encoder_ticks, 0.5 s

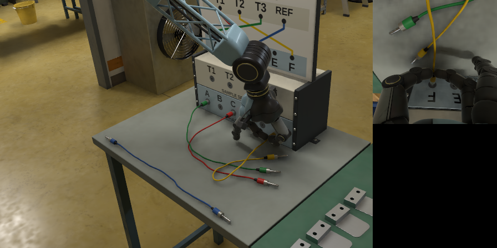R joints -2 97 -42 55 -98 -42 20, 891 -225 39, 24 5 -97, -19 98 0, 1, tips 0 -16 158, 30 95 176, 0 8 160, -30 96 176. Torso joints 933. Camera 191 -979 735, 43 74 -52, 83 -55 -10
2023,3147,1569,2679,932,1575,2276,1,0,-16,158,30,95,176,0,8,160,-30,96,176,933

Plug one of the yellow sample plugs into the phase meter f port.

2046,3153,1593,2645,962,1590,2210,0,0,-9,154,30,94,177,0,-3,154,-30,95,176,933
